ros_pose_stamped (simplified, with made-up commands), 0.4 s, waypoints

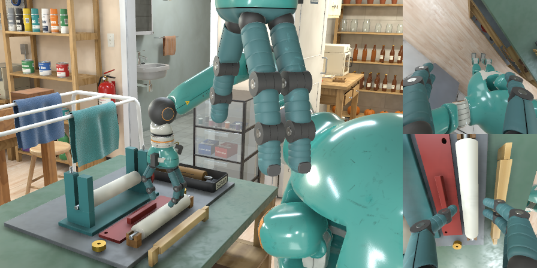R 262 -500 950, 0 0 -100, -71 70 0, 47, tips 0 -32 145, 12 32 147, -12 32 147. L 316 195 1325, 0 0 -100, 0 -100 0, 126, tips 0 75 145, 12 -74 147, -12 -74 147. Base. Camera 449 521 1416, -26 -93 -27, -96 27 1
right_pose: {position: {x: 0.2622, y: -0.4998, z: 0.9501}, orientation: {x: -0.387, y: 0.922, z: -0.002, w: 0.001}}
right_gripper: {position: 0.0469}
right_thumb: {thumb_x: 0.0000, thumb_y: -0.0321, thumb_z: 0.1452}
right_index: {index_x: 0.0115, index_y: 0.0318, index_z: 0.1465}
right_middle: {middle_x: -0.0115, middle_y: 0.0321, middle_z: 0.1466}
left_pose: {position: {x: 0.3164, y: 0.1954, z: 1.3255}, orientation: {x: -1.000, y: -0.001, z: -0.001, w: 0.000}}
left_gripper: {position: 0.1261}
left_thumb: {thumb_x: 0.0000, thumb_y: 0.0751, thumb_z: 0.1454}
left_index: {index_x: 0.0115, index_y: -0.0741, index_z: 0.1465}
left_middle: {middle_x: -0.0115, middle_y: -0.0741, middle_z: 0.1465}
base: {forward: 0.0000, left: 0.0000, turn_left: 0.000}

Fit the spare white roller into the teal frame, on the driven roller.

right_pose: {position: {x: 0.2627, y: -0.4992, z: 0.9378}, orientation: {x: -0.386, y: 0.922, z: -0.002, w: 0.001}}
right_gripper: {position: 0.0538}
right_thumb: {thumb_x: 0.0000, thumb_y: -0.0361, thumb_z: 0.1452}
right_index: {index_x: 0.0115, index_y: 0.0348, index_z: 0.1465}
right_middle: {middle_x: -0.0115, middle_y: 0.0351, middle_z: 0.1466}
